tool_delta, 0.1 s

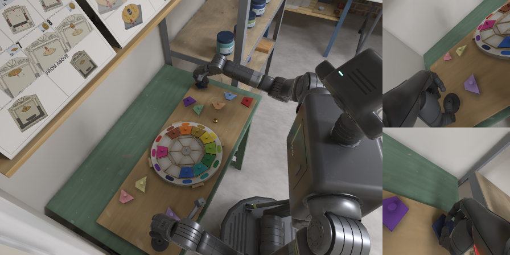R -10 1018 991, 0 100 1, -70 -1 72, 2, tips 17 34 106, 18 57 108, 7 44 64, -10 41 57, -22 41 52. L -137 944 236, 0 100 0, 87 0 -49, 14, tips 17 -27 106, 17 -68 108, 6 -44 74, -10 -40 66, -21 -39 59. Base. Camera 1051, -5 82 57, 100 6 0

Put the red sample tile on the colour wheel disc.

R500501501500501488498t501506497i501493497m500500500r500501499l500500499 L500500500500500500501t500500500i500499499m500500500r500500500l500500500 B500500500
